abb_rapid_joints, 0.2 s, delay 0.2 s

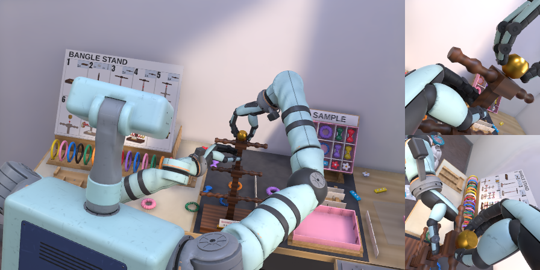R joints 97 44 -43 62 140 -110 -7, 606 -99 1063, 0 0 -100, 7 100 0, 23, tips 13 20 104, 18 56 105, 4 55 105. L joints 56 14 -38 101 4 -59 147, 606 -96 991, 44 -89 -11, -90 -44 -1, 7, tips 13 -28 104, 18 -48 105, 6 -48 105. Torso joints 172. Base. Camera -542 -430 1801, 79 31 -53, 41 -91 9
T_ROB_R: MoveAbsJ [96.9,43.5,-43.1,62.3,140.3,-110.2,-7.2], vmax, fine, tool0;
T_ROB_R: g_MoveTo 22.9;
T_ROB_R: Set_thumb [12.7,19.7,104.3];
T_ROB_R: Set_index [17.9,55.8,105.2];
T_ROB_R: Set_middle [3.6,54.5,105.1];
T_ROB_L: MoveAbsJ [55.7,13.7,-38.3,101.4,3.9,-59.3,147.2], vmax, fine, tool0;
T_ROB_L: g_MoveTo 6.9;
T_ROB_L: Set_thumb [13.2,-28.4,103.6];
T_ROB_L: Set_index [17.6,-47.6,105.0];
T_ROB_L: Set_middle [5.6,-48.2,104.8];
Set_torso [172.1];
Set_base [0.0,0.0,0.0];

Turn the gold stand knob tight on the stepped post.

T_ROB_R: MoveAbsJ [95.3,47.4,-44.3,70.8,132.2,-101.2,3.2], vmax, fine, tool0;
T_ROB_R: g_MoveTo 5.7;
T_ROB_R: Set_thumb [13.7,29.2,102.3];
T_ROB_R: Set_index [17.3,47.6,103.3];
T_ROB_R: Set_middle [3.6,52.0,104.5];
T_ROB_L: MoveAbsJ [55.6,13.7,-38.4,101.5,3.9,-59.5,147.2], vmax, fine, tool0;
T_ROB_L: g_MoveTo 0.0;
T_ROB_L: Set_thumb [18.0,-64.4,82.6];
T_ROB_L: Set_index [16.0,-21.5,89.7];
T_ROB_L: Set_middle [4.0,-32.1,95.6];
Set_base [-0.1,-0.2,0.0];
